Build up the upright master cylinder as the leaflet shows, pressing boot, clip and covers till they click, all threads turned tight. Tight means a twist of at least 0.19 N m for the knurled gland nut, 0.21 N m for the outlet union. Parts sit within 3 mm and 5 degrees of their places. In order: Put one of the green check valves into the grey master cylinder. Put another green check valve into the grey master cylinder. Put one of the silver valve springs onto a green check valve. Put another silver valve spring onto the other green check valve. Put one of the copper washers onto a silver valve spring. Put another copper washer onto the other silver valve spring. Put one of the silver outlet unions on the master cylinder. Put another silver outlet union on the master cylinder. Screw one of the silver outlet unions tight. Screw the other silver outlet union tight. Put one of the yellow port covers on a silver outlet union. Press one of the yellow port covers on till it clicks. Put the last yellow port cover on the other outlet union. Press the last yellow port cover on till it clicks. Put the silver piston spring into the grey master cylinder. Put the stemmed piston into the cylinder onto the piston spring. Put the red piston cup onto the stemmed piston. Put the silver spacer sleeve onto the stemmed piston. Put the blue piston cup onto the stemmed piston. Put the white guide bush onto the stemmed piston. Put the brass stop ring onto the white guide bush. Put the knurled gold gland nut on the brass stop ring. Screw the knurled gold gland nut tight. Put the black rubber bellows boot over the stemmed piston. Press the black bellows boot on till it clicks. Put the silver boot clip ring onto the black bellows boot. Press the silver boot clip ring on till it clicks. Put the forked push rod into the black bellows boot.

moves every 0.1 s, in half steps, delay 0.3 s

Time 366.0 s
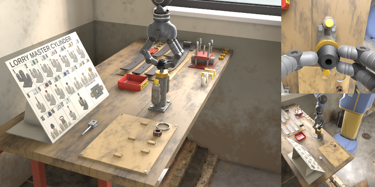C525 R523617566505600503592496460031t500472659i515525660m485525660e578484642

R502508498e496506499
Re498506502
R503500496
hold
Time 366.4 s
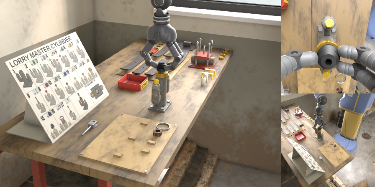C525 R523619566505600503592496460031t500472659i515525660m485526660e577485642

hold
hold
hold
R502498498t500501499m500499500
Rt500501500i500501500m500500501
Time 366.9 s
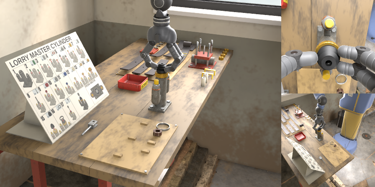C525 R524620566505600503592496460031t500472659i515525660m485526660e577486642

Rt500498500i500502500m500502500
Rt500497500i500503500m500503500
Rt500495500i500504500m500505499
Ri500505500m500505500
hold
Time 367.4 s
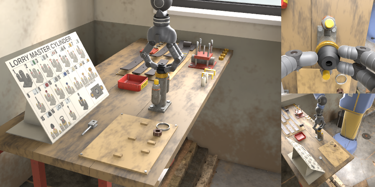C525 R524620566505600503592496460032t500471659i515525660m485526661e577486642

Rm500501500
hold
hold
R502482498500500502500
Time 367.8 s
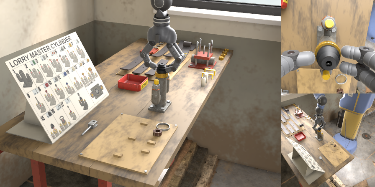C525 R524620566505600503592496460042t500467659i515530660m485531661e577486642

R503466496497500504500
R505458497497500504500
R511462496497500504500
R520476489497500504500e514488512
R531490485499500504500
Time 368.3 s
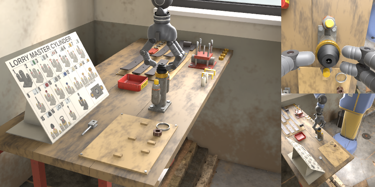C525 R523617566504600502592497460043t500466659i515531660m485531661e579484643

R531502485499500504500
R524506488
R513508494
R505508497
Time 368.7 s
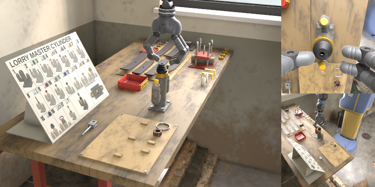C525 R527612564501600501592499460043t500466659i515531660m485531661e582481646

R502508498
R502508498
R503512496t500500501
R503516496
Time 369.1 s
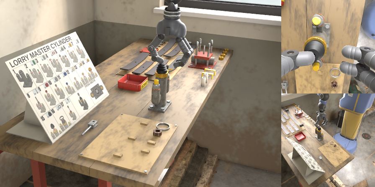C525 R530614563500600500592500460042t500467659i515531660m485531661e582482647

R504518499
R504522499
Rt500500504
R507518497
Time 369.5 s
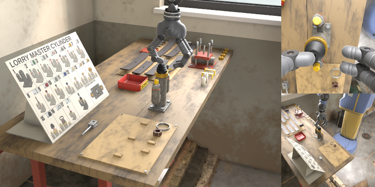C525 R530615563499600500592501460042t500467657i515531660m485531661e581483647

R507508497t500499506
R507500497t500499507
R507490497
R507484497t500498505
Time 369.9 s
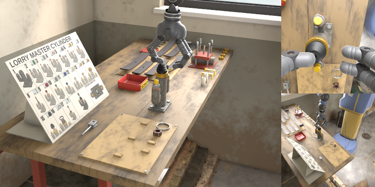C525 R529615563498600501592502460041t500468655i515531660m485531661e581483647

R505488497
Rt500499500
R502496498t500501497
hold
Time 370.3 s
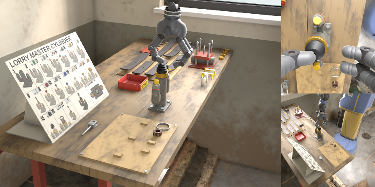C525 R530613563499600500592501460042t500467661i515531660m485531661e582482647

hold
R502502498t500500499
R502508498e498504500
R502510498
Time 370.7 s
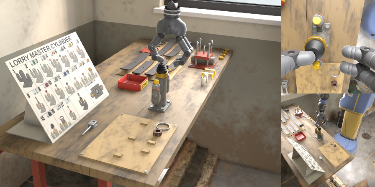C525 R530613563500600500592500460042t500467660i515531660m485531661e582482647

R503508496
R503512496
R502516498
R502518498
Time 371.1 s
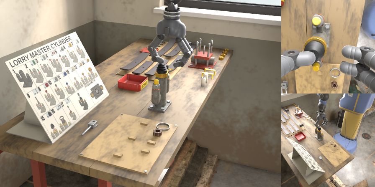C525 R530614563500600500592500460042t500467658i515531660m485531661e582482647

R502520498t500497504
R504524499t500496505
R504526499
R509526497499500496500t500495507
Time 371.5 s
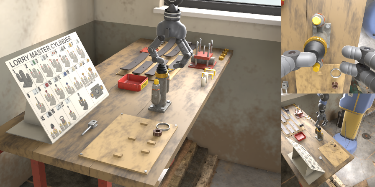C525 R530615563499600500592501460039t500469655i515531660m485531661e581483647

R511524496t500495508
R511524496t500494509
R509524497
R506524501t500494510
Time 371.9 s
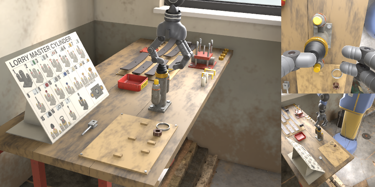C525 R530616563497600501591503460040t500469654i515531660m485531661e581483647

R504524503
R500526502t500493510
R498526502
R500526500t500490511
